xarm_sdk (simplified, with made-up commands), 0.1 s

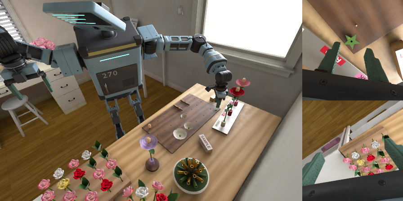R 320 -382 431, 0 0 -100, 0 100 0, 110. L 413 569 64, 0 0 -100, -87 50 0, 45. Base. Camera 1011 -84 780, -74 23 -63, 37 93 -9
right.set_servo_cartesian([320.2, -382.4, 431.4, -180.0, -0.1, -180.0])
right.set_gripper_position(850)
left.set_servo_cartesian([413.0, 569.5, 63.6, -179.8, 0.0, -119.7])
left.set_gripper_position(346)
base.move(0.0, 0.0, 0.0)

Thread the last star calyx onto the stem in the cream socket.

right.set_servo_cartesian([319.8, -382.3, 431.7, -180.0, -0.1, -180.0])
left.set_servo_cartesian([413.1, 569.3, 63.0, -179.8, 0.1, -119.8])
base.move(-0.1, -0.1, 0.0)
